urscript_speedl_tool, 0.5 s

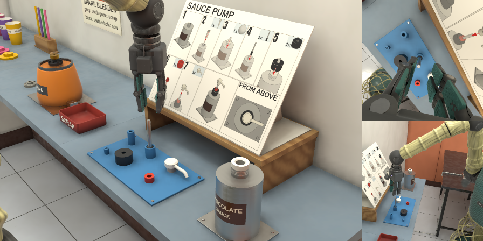R -83 435 976, 1 100 0, 99 -1 -16, 32. Camera 599, -1 45 89, 100 2 0

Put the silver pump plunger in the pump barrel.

speedl(in_tool([0.019, -0.017, 0.004, 0.00, 0.00, 0.00]), a=5)
rq_move(183)
